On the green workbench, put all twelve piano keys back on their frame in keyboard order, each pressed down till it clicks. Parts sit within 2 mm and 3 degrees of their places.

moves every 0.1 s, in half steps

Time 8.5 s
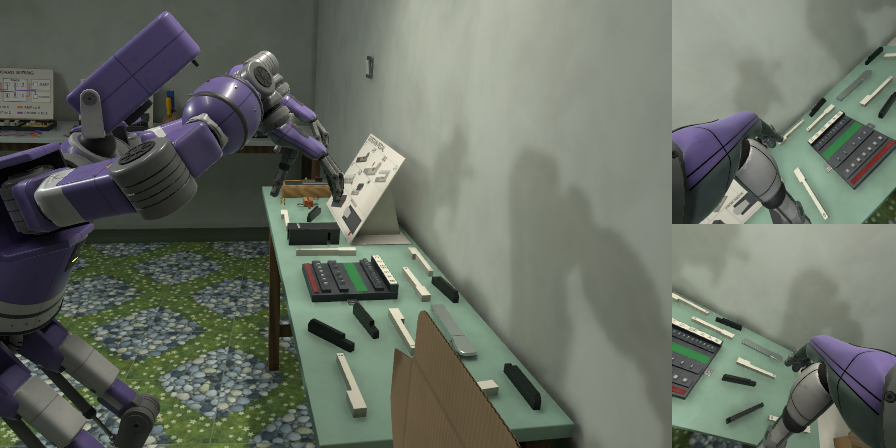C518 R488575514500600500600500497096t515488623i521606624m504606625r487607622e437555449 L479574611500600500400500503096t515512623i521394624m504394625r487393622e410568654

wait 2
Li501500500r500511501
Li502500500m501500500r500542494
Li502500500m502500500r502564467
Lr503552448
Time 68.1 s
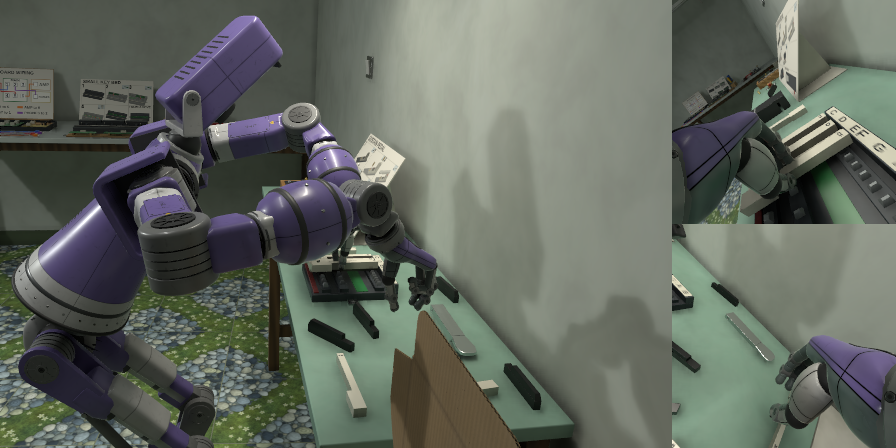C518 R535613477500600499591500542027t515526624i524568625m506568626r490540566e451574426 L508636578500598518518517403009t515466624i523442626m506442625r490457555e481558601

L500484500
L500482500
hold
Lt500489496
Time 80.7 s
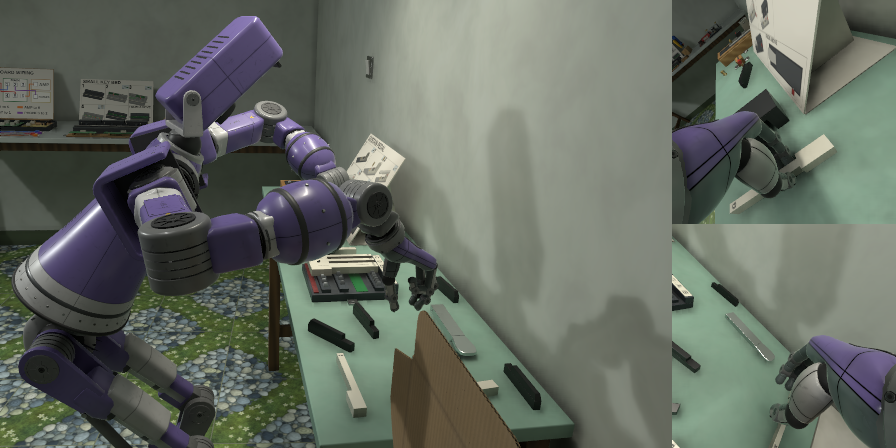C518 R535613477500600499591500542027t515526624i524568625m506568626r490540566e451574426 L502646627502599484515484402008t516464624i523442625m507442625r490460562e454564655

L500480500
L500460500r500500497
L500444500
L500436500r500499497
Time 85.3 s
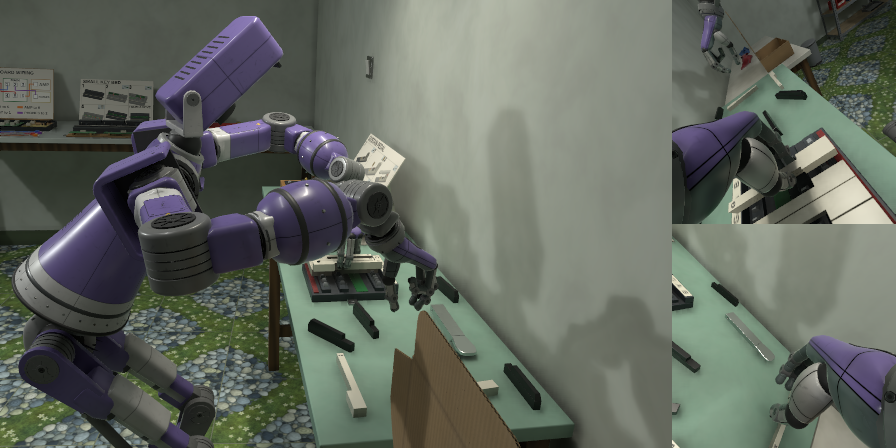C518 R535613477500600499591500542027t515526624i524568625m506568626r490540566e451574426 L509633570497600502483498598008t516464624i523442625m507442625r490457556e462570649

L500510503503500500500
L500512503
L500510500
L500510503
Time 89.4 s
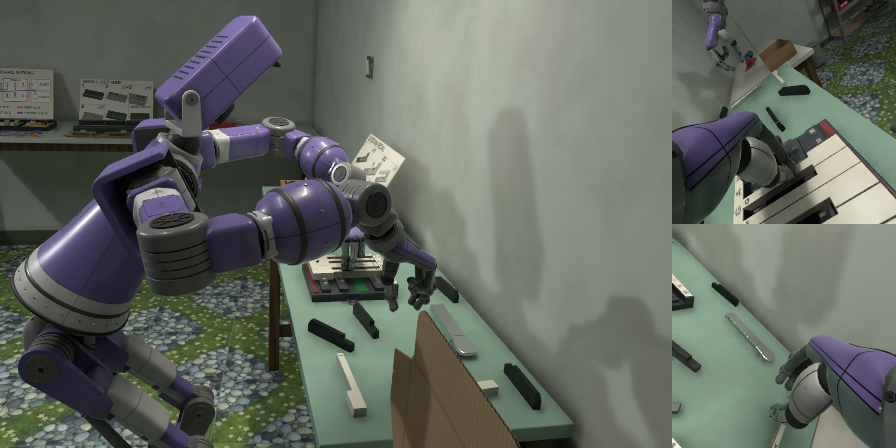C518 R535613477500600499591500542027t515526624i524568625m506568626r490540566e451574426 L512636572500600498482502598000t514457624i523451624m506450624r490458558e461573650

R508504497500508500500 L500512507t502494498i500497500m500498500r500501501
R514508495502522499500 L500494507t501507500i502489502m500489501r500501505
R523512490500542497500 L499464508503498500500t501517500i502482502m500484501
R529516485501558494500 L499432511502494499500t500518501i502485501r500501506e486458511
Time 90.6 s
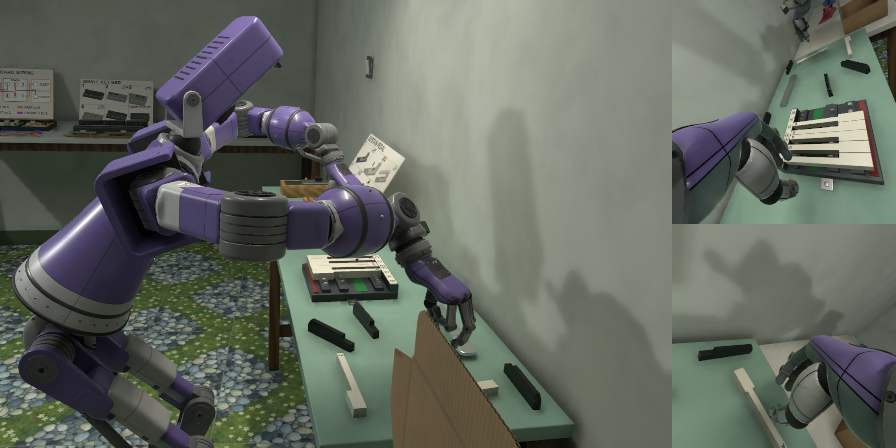C518 R554623467507599492567489426026t515526624i524567625m506567625r490540566e476568442 L508616612501600499425501566027t515474624i524433625m506432626r490460566e428565668

R536528485492570496500 L493486579501460502500
R530534487493558498500 L495490549501476502500
R518544491496536498500e539514548 L499496521501490502500
R509554495497518500500 L500498507e497492500
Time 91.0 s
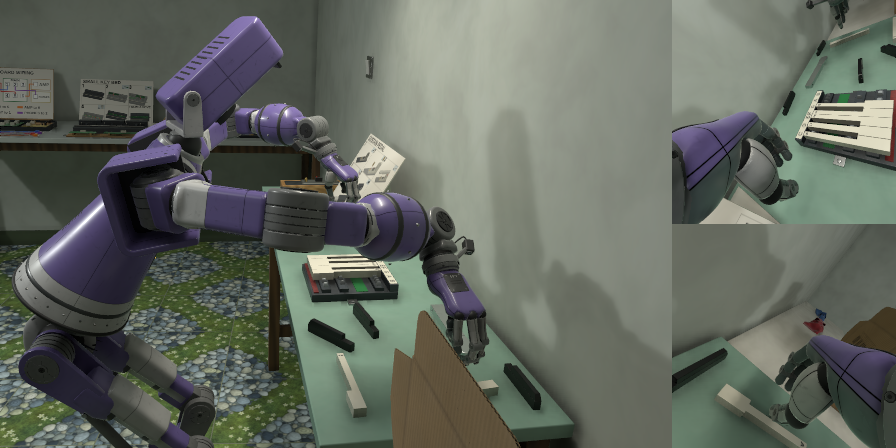C518 R560631464505599485531485406026t515526624i524567625m506567625r490540566e488570455 L507614624500600499413500549027t515474624i524433625m506432626r490460566e420567671

R503546498
R500532500
R498518501 L500500500500500500500
L500500500
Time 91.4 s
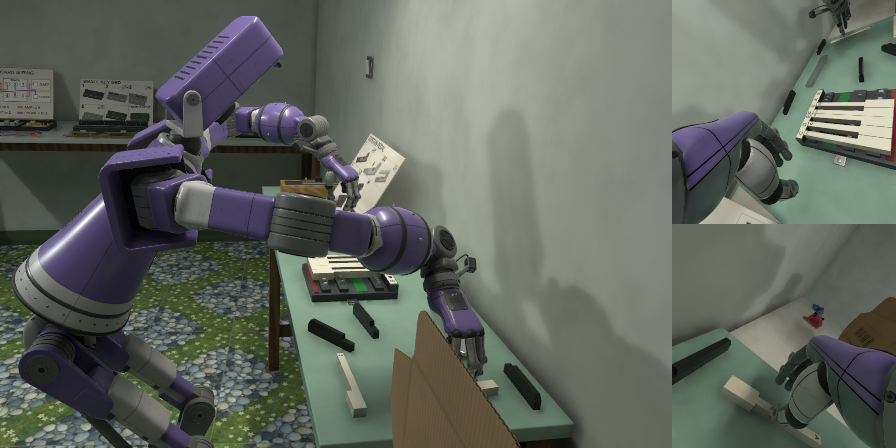C518 R561638464504599484529484406026t515526624i524567625m506567625r490540566e490573457 L507614624500600500413500550027t515474624i524433625m506432626r490460566e420566670

hold
hold
R498508501
R497516502502500499500
R498526504
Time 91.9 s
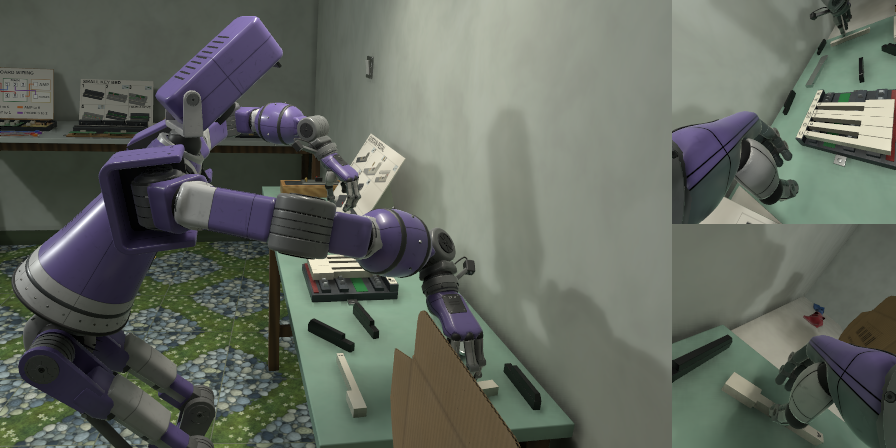C518 R560640465504599485529484406026t515526624i524567625m506567625r490540566e490573457 L507614624500600500413500549027t515474624i524433625m506432626r490460566e420566670

R498530501
R498528501
R500522500
R500516500
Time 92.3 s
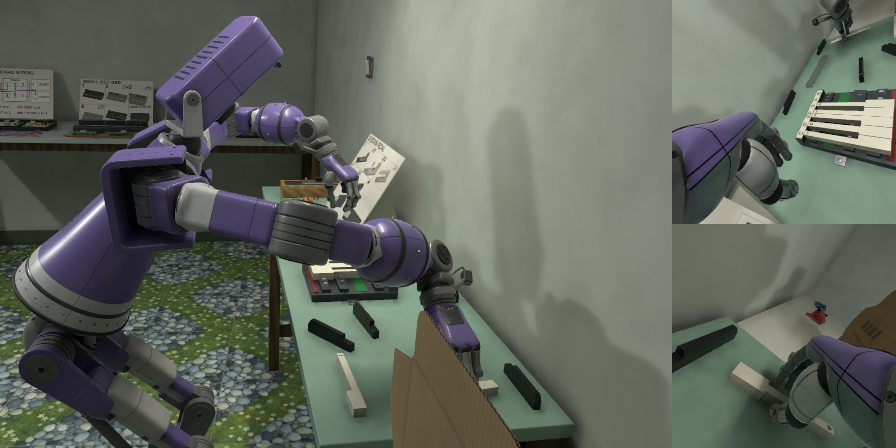C518 R560645465505599485529484406026t515526624i524567625m506567625r490540566e490576458 L507614624500600500413500549027t515474624i524433625m506432626r490460566e420566670

R500510500
R500504500
hold
hold
Rt500504500i500495500m500495500
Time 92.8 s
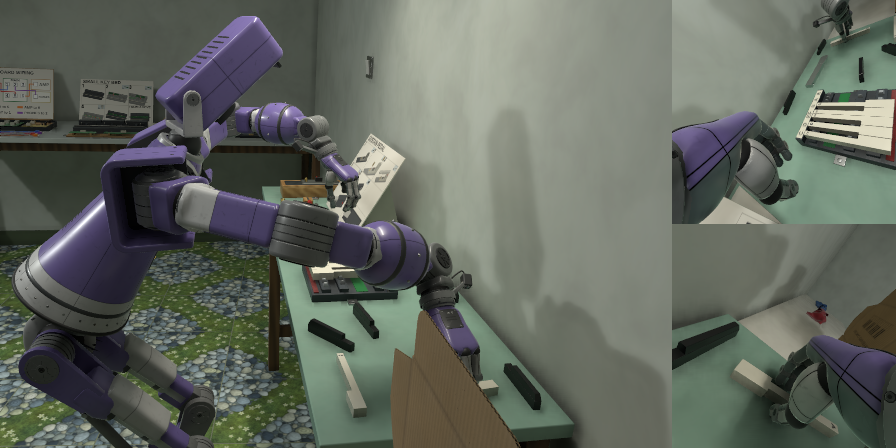C518 R560647465505599485529484406026t515526624i524567625m506567625r490540566e490577458 L507614624500600500413500549027t515474624i524433625m506432626r490460566e420566670

hold
Rt500504500i500495500m500494500
Rt500504500i500495500m500494500
Rt500504500i500495500m500494500
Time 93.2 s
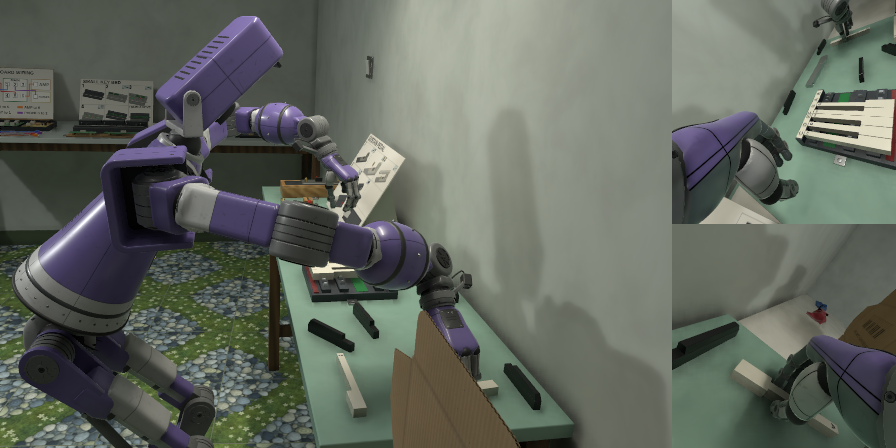C518 R560646465505599485529484406015t515531624i524561626m506560626r490540566e490577458 L507614624500600500413500549027t515474624i524433625m506432626r490460566e420566670

Ri500494500m500494500
Rt499504500i499494500m500494500
Rt499499500i499494500m500499499
Rt500503499i499498499m500498498
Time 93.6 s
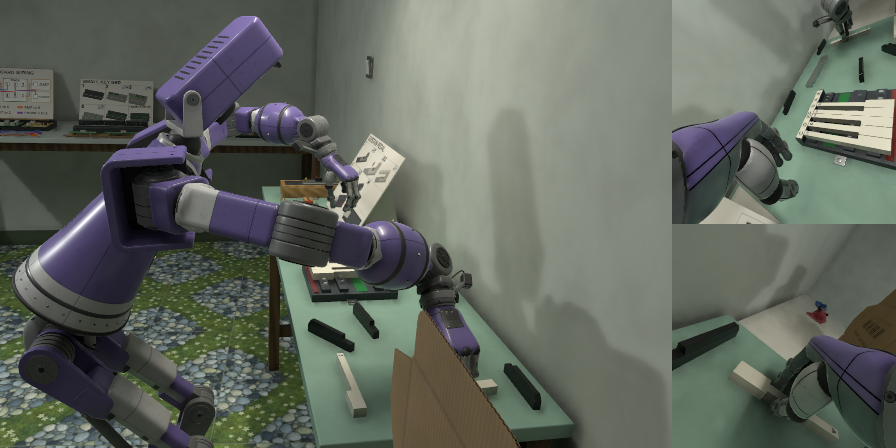C518 R560646465505599485529484406009t515532625i524556626m506555626r490540566e490577458 L507614624500600500413500549027t515474624i524433625m506432626r490460566e420566670

Rt501508498i499498498m500497498r500500499
Rt502513496i499497498m500495498r500500497
Rt502513496i499496498
R500496500i499495498m499494497r500500497
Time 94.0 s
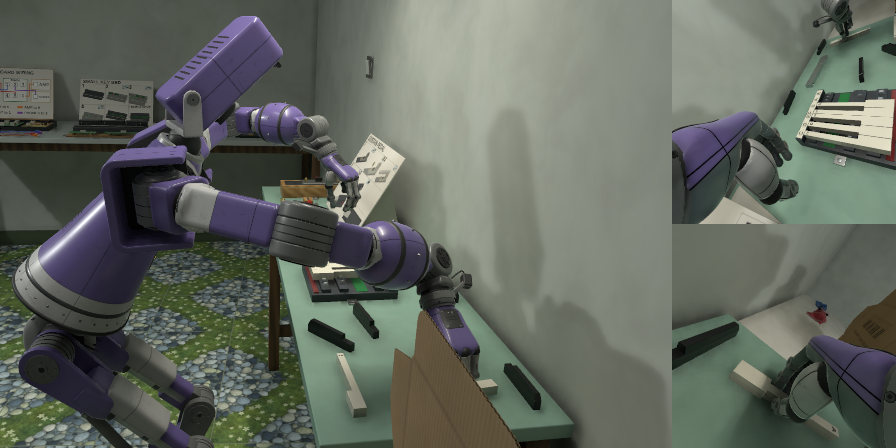C518 R560646465505599485529484406007t515534624i524556625m507556625r490540563e490577458 L507614624500600500413500549027t515474624i524433625m506432626r490460566e420566670

R500486500t501511497i499494498r500500497
R500468500
R500450500r500500497
R500438500
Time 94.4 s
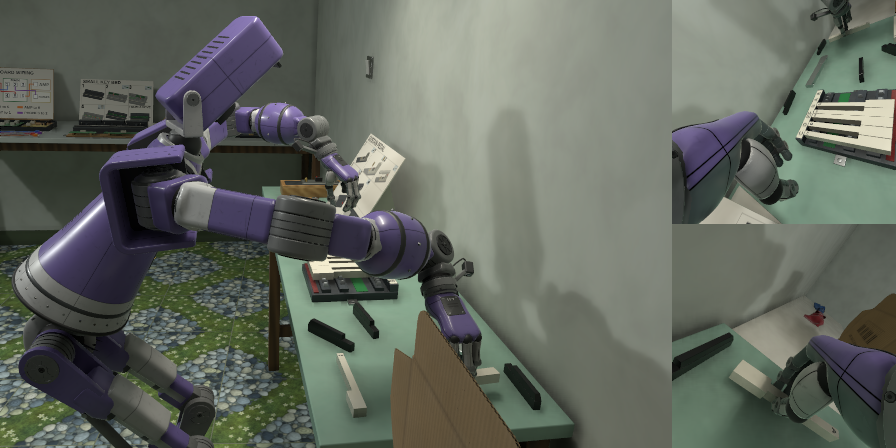C518 R560639465505599485529484406007t515533624i524556625m506555625r490541560e489574457 L507614624500600500413500549027t515474624i524433625m506432626r490460566e420566670

R500436500m500494498r500501497
R500444500
R500460500
R500478500r500501498
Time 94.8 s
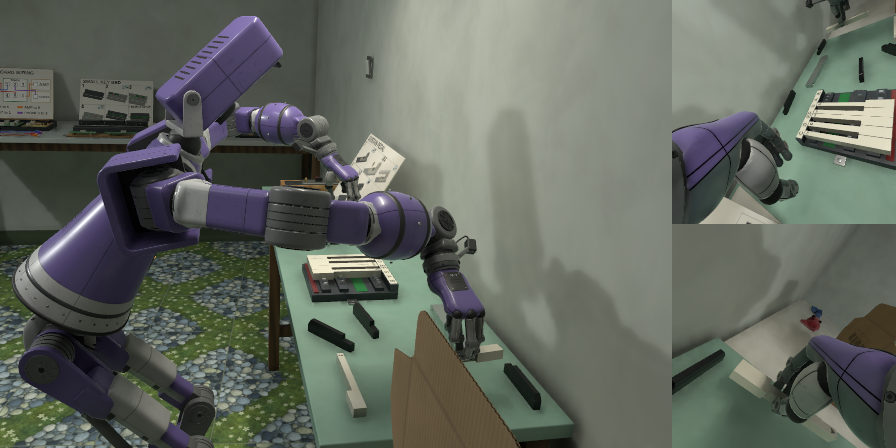C518 R560629465505599485529484406007t515533624i524555625m507555625r490541557e488569456 L507614624500600500413500549027t515474624i524433625m506432626r490460566e420566670

hold
hold
hold
R500496500
R500494503500504500500
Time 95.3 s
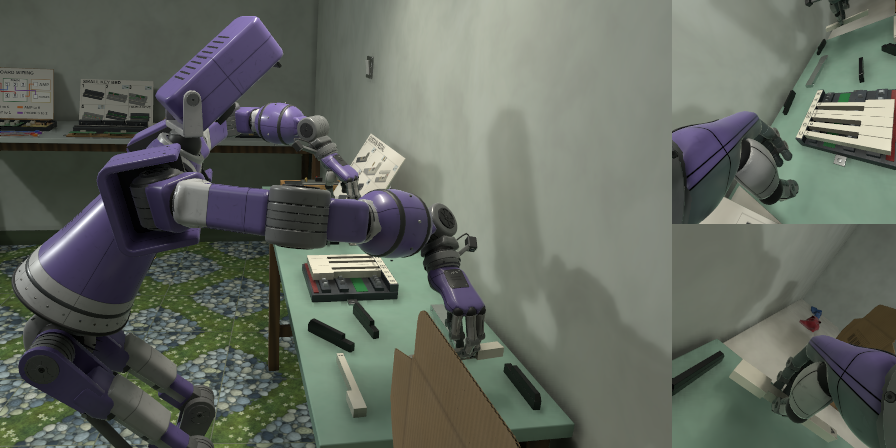C518 R560627465505599485529484406007t515533624i524555625m507555625r490542556e488569456 L507614624500600500413500549027t515474624i524433625m506432626r490460566e420566670

R494494515500514500500
R486498531500528500500
R476500554500548500500
R468502573501566502500e545492584
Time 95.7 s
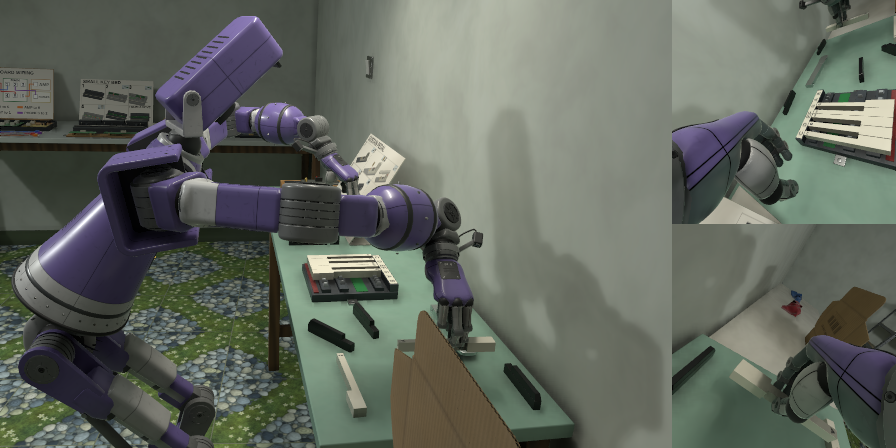C518 R556627473501599485503485401007t515533624i524555625m507555626r490542556e492569462 L507613624500600500413500549027t515474624i524433625m506432626r490460566e420566670

R462500585501578502500e545492601
R458498593500584500500e537484608
R455500593501586502500e528478612 Le500500500
R457498591501586502500e518474612 Le500502500
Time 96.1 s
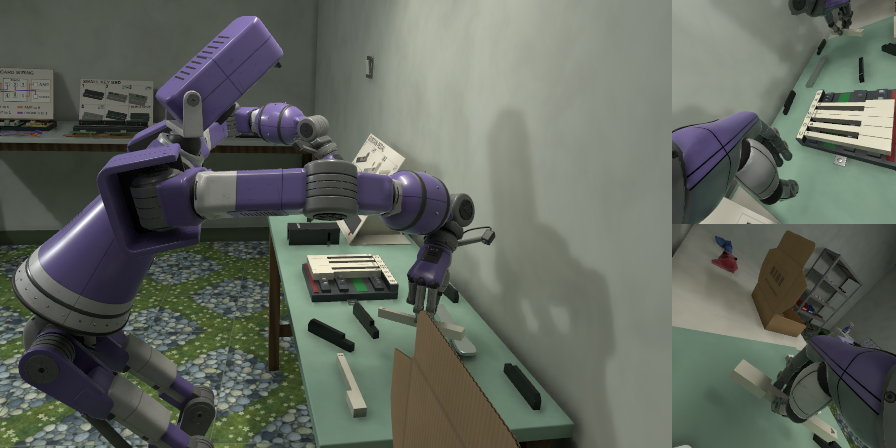C518 R546627492492599488446485417007t515533624i524555625m507555625r490542556e500566484 L507613624500600500413500549027t515474624i524433625m506432626r490460566e420566670

R458498590502586499500e510482598 Le500502500
R460496589502584499500e503490579 Le500500500
R458496590502586499500e501496550 Le500502500
R457500589502584499500e501506504
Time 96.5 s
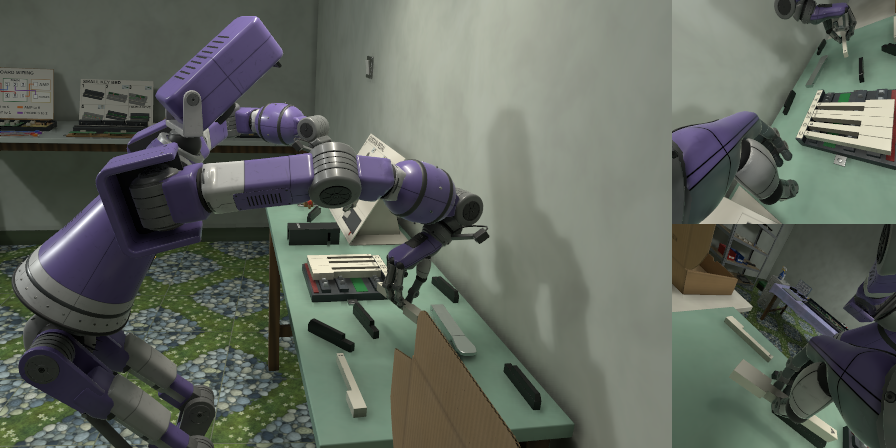C518 R537627511488599495408487463007t515533624i524555625m507555625r490542556e501563501 L507614624500600500413500549027t515474624i524433625m506432626r490460566e420566670

R456502587502584499500e499508463
R456500587503586500500e497504444
R456498587504586499500e494492434
R454500591502588499500e487484427
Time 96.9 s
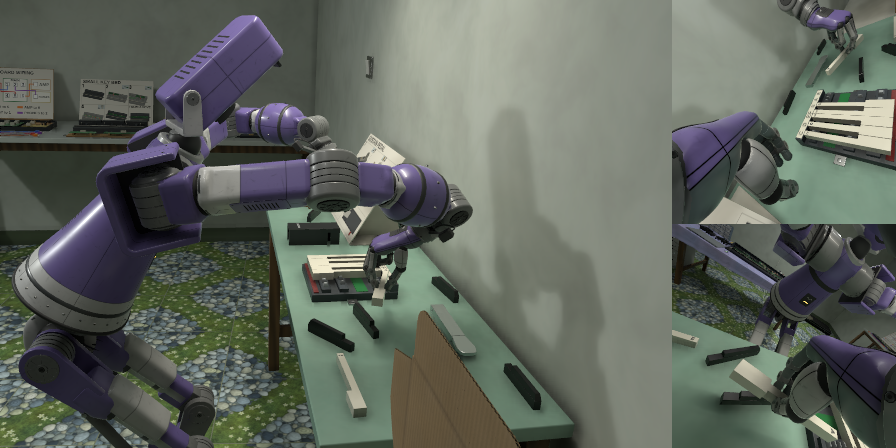C518 R528627530489599503403488523007t515533624i524555625m507555625r490542556e500563491 L507613624500600499413500549027t515474624i524433625m506432626r490460566e420566670

R456498590502586499500e484490424
R454498591504586499500e481488426
R456496590503586498500e476474436
R454496591503588498500t500512497i499496499r500501500e475462451
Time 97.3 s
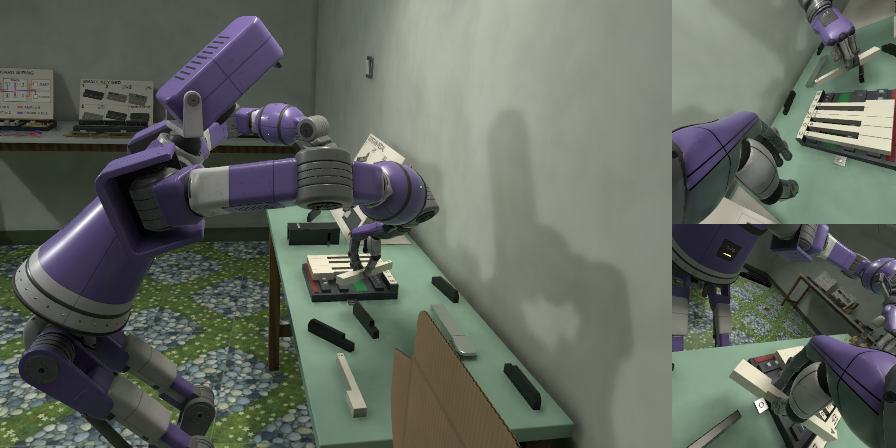C518 R520627547493599507428490569007t515533624i524555625m507555625r490542556e497559478 L507613624500600499413500549027t515474624i524433625m506432626r490460566e420567670

R455500585503584498500e477460467
R460502576503574498500e483464485
R470510559503556498500
R481520537504536499500
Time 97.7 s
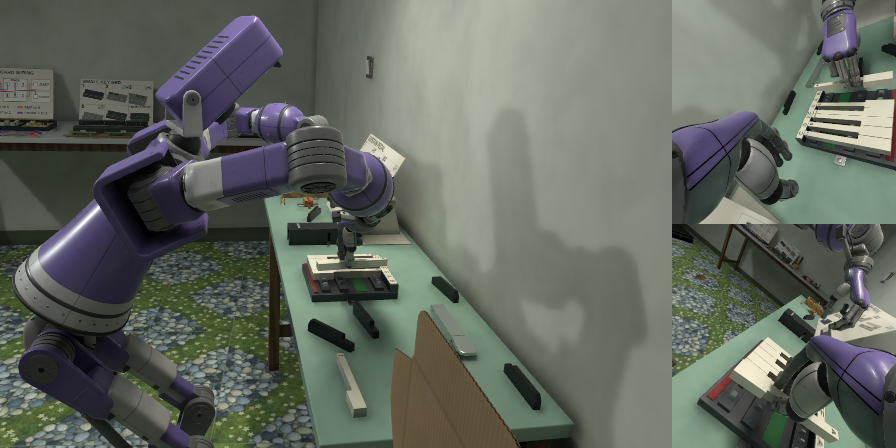C518 R511629563499600510475490596007t515534625i523556626m507555626r490543556e494552475 L507613624500600499413500549027t515474624i524433625m506432626r490460566e420567670

R492526519503518500500
R499524506
R500514500
hold
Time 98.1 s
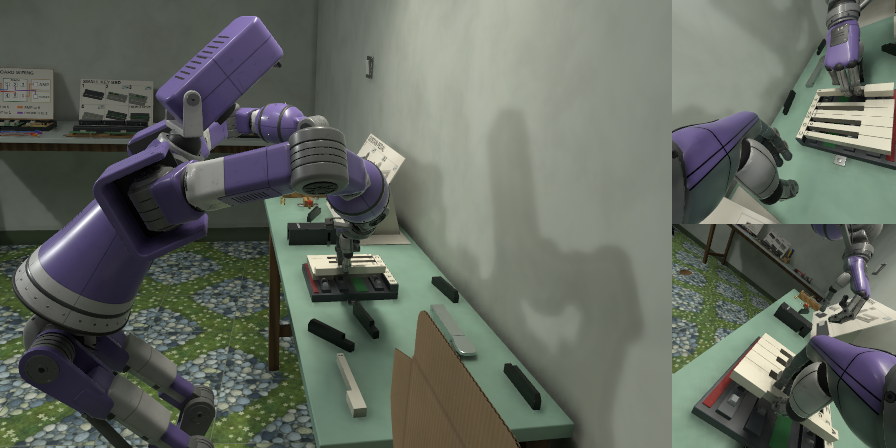C518 R510633565499599511480489597007t515534625i523556626m507555626r490543556e494552477 L507614624500600500413500549027t515474624i524433625m506432626r490460566e420567670

hold
hold
R500498500500498500500
R499496498500496503500
R499498498498496504500
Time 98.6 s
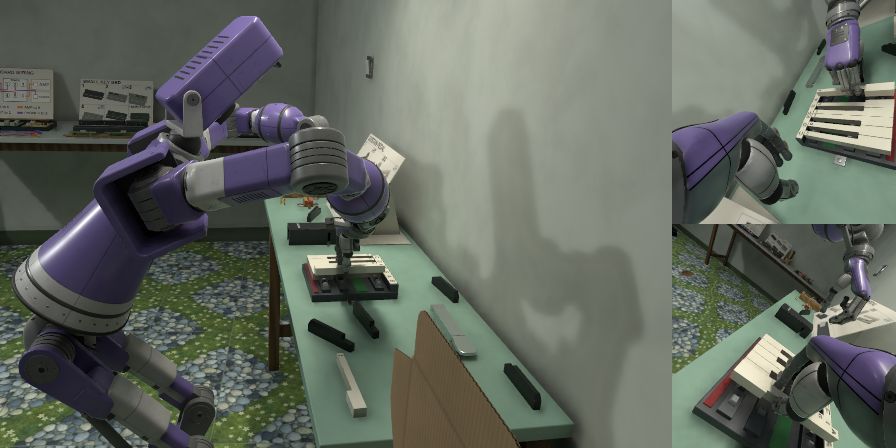C518 R510633565498599511478489597007t515534625i523556626m507555626r490543556e494552477 L507614624500600500413500549027t515474624i524433625m506432626r490460566e420567670

R500504500
R500510500
R500512500
R498510501
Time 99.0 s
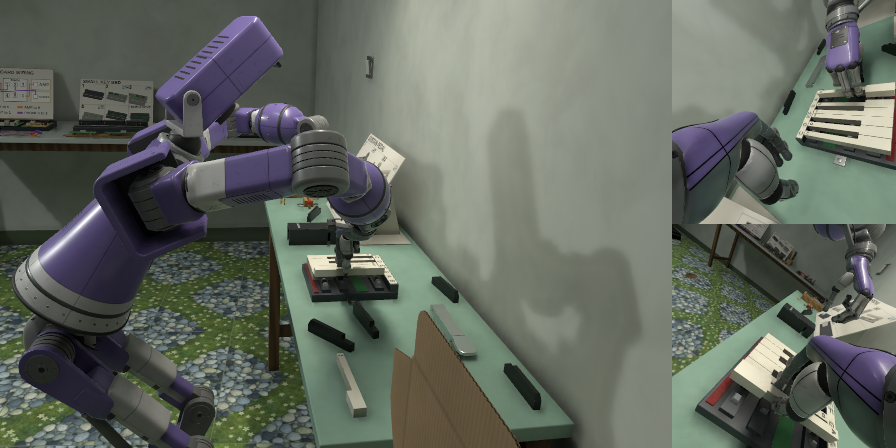C518 R510634564497599510477490597007t515534625i523556626m507555626r490543556e495554477 L507614624500600500413500549027t515474624i524433625m506432626r490460566e420567670

R501508504
R499506506
R500504503
R498506501
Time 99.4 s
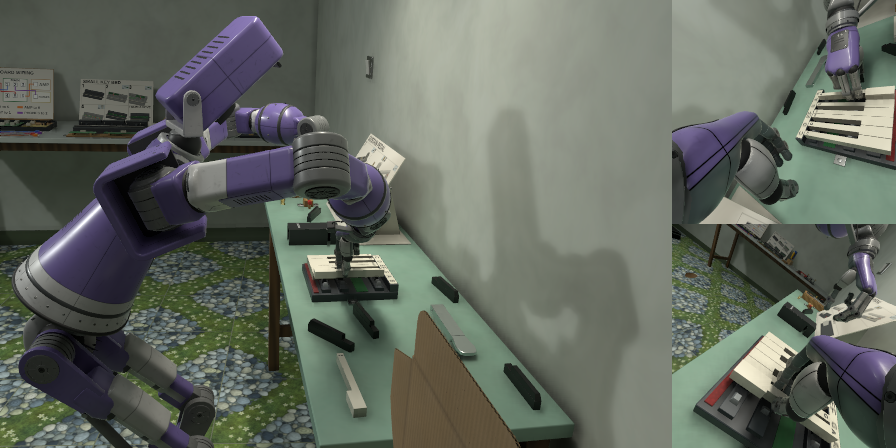C518 R510635565497599510477490597007t515534625i523556626m507555626r490543556e495554478 L507614624500600500413500549027t515474624i524433625m506432626r490460566e420567670

R500510500
R500508500
R500504500
hold
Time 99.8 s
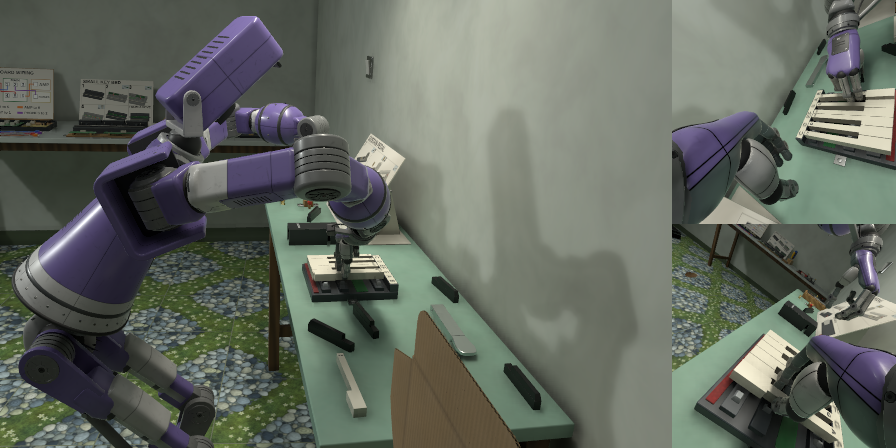C518 R510637565497599510477490597007t515534625i523556626m507555626r490543556e496555478 L507614624500600500413500549027t515474624i524433625m506432626r490460566e420567670

hold
Rt500509497i500496498m499496498
R500498497t500503499i500499499m500499499
Rt500499500i500501500m500501500
Rt500499500i499502500m500501500
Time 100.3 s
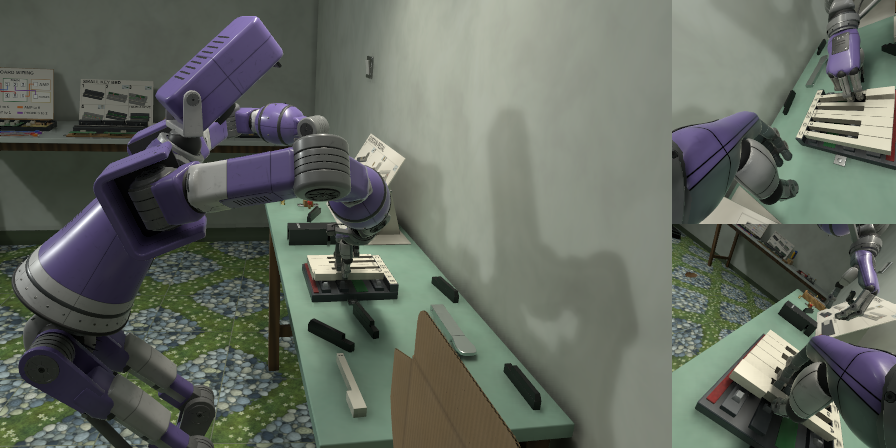C518 R510637565497599510477490597009t515533625i524557625m507556626r490543556e496555478 L507614624500600500413500549027t515474624i524433625m506432626r490460566e420567670

Rt500498500i500502500m500502500
Rt500498500i500503500m500502500
Rt500496500i500506500m500506500r500499502
Rt500498500i500504500r500499505
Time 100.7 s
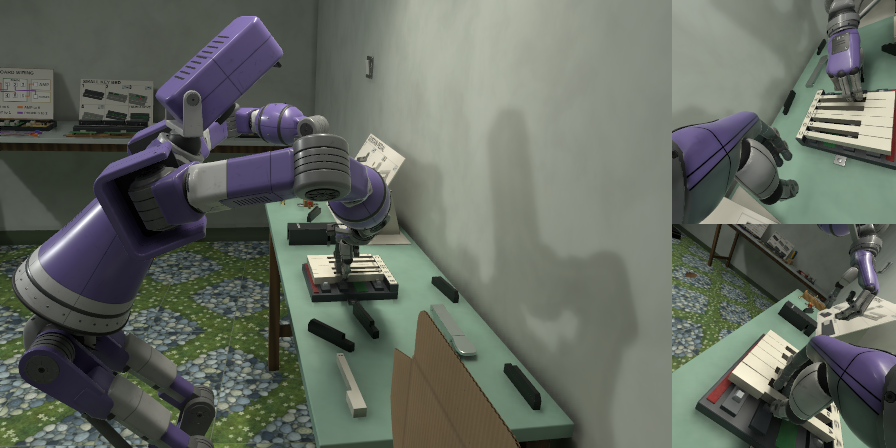C518 R510637565497599510477490597015t515530625i524560625m507559626r490543556e496555478 L507614624500600500413500549027t515474624i524433625m506432626r490460566e420567670

Rt500505500i500496500m500495500r500497510
R500492500t500507500i500495500m500494500
R501484502t500507500i500494500m500494500
R506486501494502499500t500506500i500494500m500493500
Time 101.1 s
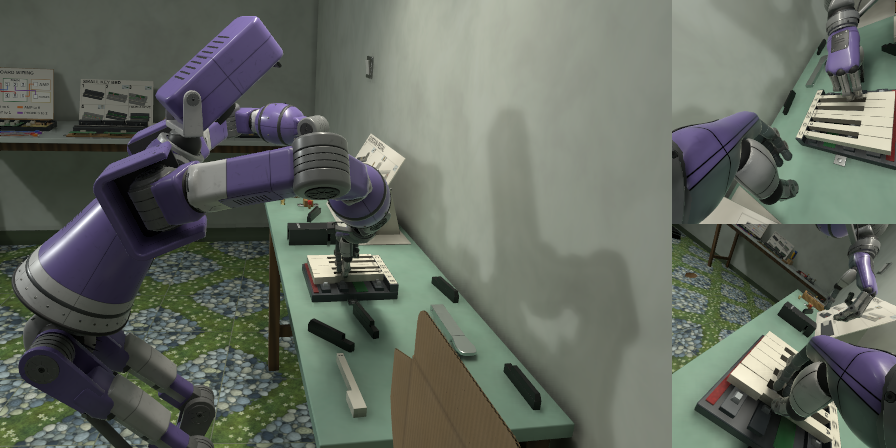C518 R510635565497599510477490597007t515535625i524557626m507556626r490540566e495554478 L507614624500600500413500549027t515474624i524433625m506432626r490460566e420567670

R511492501490504497500t500506500i500494500m500494500
R516498501488506497500t500506499i500494499m500496499
R516500501488506497500t500503499i500497499m500498499e500484523
R510502500492504499500t500506498i499496499m499497498r500500499e501494514
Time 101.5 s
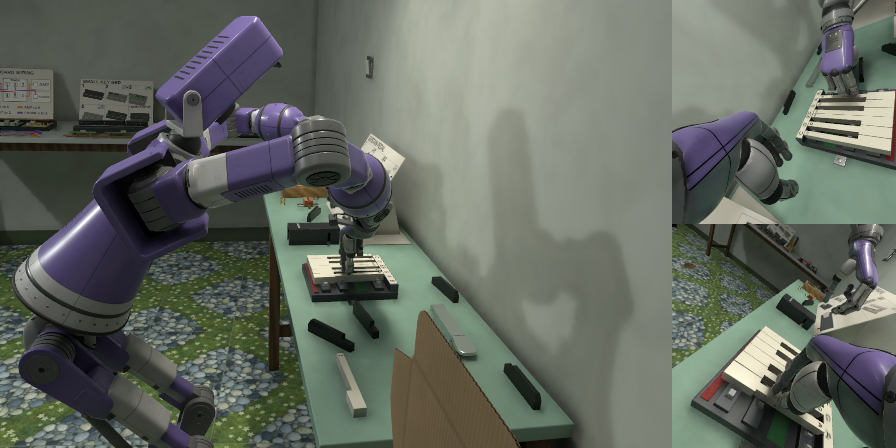C518 R513634565499600502481498598000t515540624i524551625m507551626r490540566e495550483 L507614624500600500413500549027t515474624i524433625m506432626r490460566e420567670

R506504501494502499500t501510496i499495498m499495497r500500497e501500504
R503508500t501508498i499496499m499496498
R500512500t500503499i500499499m500498499r500500497
R500516500r500500497
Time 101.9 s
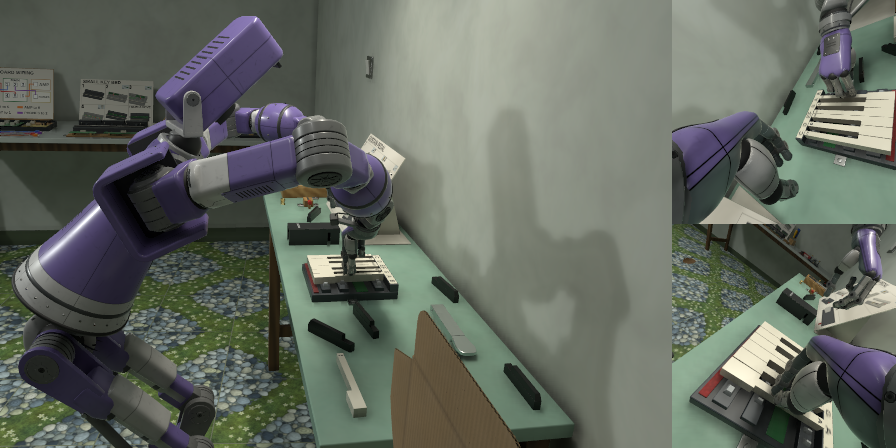C518 R514636565500600500482500598000t515542624i524550625m506549625r490540563e495551484 L507613624500600500413500549027t515474624i524433625m506432626r490460566e420567670

R499518498r500501498
R500524497500500500500i499499500r500501498
R500528497
R501528494
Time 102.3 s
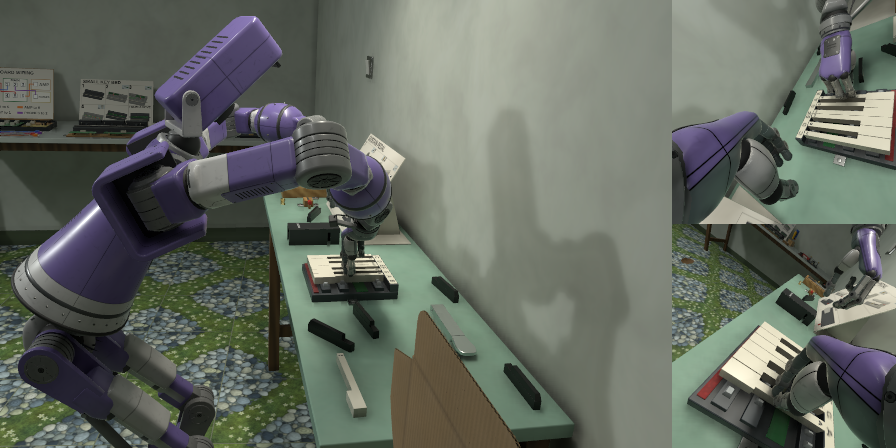C518 R513636566500600501482499598000t515540624i523548624m506548624r490541560e496551484 L506613624500600500413500549027t515474624i524433625m506432626r490460566e420567670

Rt501509497i500499500m500498499
R502528493t502513496i499498500m500497499r500501499
Rr500501498
R502526493t502512496
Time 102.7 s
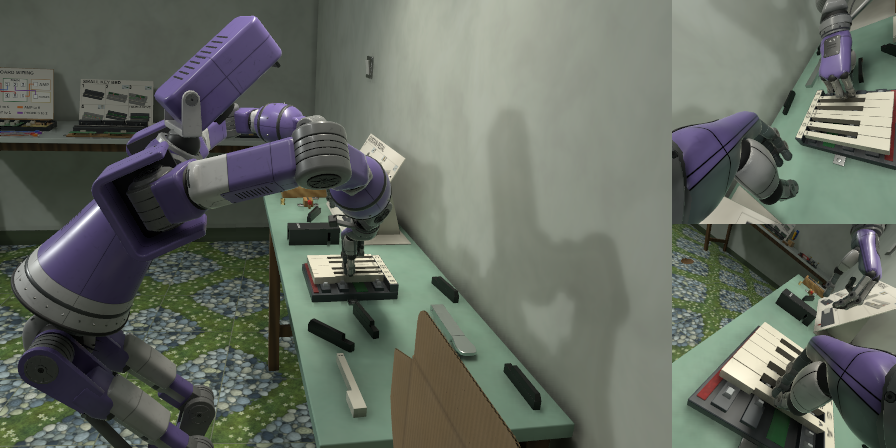C518 R513636566500600501482499598000t514540624i522547624m506548624r490542559e496551484 L506613624500600500413500549027t515474624i524433625m506432626r490460566e420567670

R502512493t502506498i501504501m500503500r500499500
R504494495t501494499i502513501m500512501r500499505
R502468496t501486500i502518500m500514500r500498507e493490488
R499446498500498500500t500485501i501514501m500516501r500499506e490492475
